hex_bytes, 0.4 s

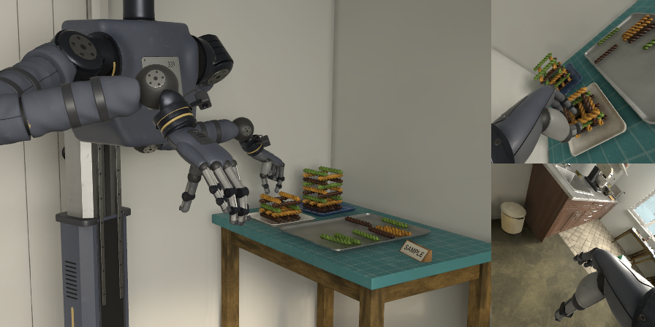R -51 257 1096, 0 100 0, 82 0 -57, 96, tips 15 -12 123, 21 106 124, 4 106 125, -13 107 122, -28 104 102. L 86 436 2148, 0 100 0, -84 1 -54, 10, tips 15 -29 124, 15 -62 125, 7 -45 64, -10 -42 57, -22 -41 51. Base. Camera 541, 0 16 99, 100 0 0

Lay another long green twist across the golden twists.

800800800800800800000800800800800800800800800800800800800800800800CBB7DF81B7F5812770E4B8008008008008008007FE7F883080181184580A80681D800800800
